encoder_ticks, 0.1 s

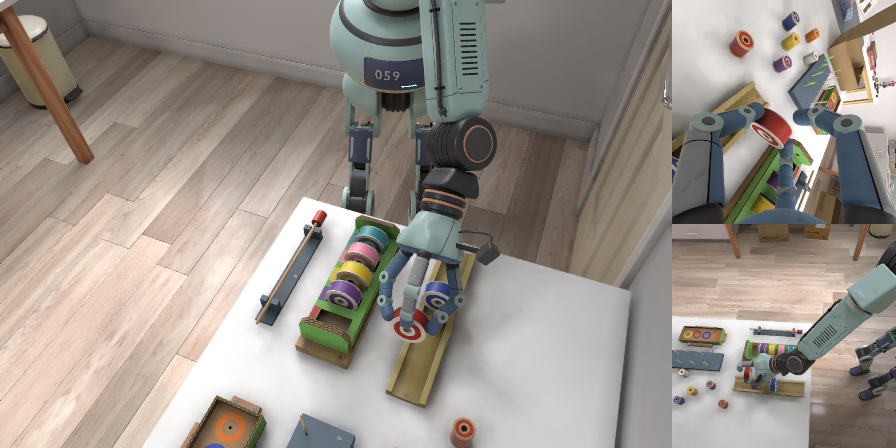R joints -10 51 81 64 -25 15, 750 45 112, 77 -23 -59, 2 -92 39, 43, tips 0 -34 146, 18 10 143, -28 20 146. Torso joints 278. Camera 1127 25 757, -64 -12 -76, -11 99 -6
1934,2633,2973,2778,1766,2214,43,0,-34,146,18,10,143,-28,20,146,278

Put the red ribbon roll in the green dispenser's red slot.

1978,2595,3054,2576,1728,2392,30,0,-25,144,20,11,144,-21,7,142,278
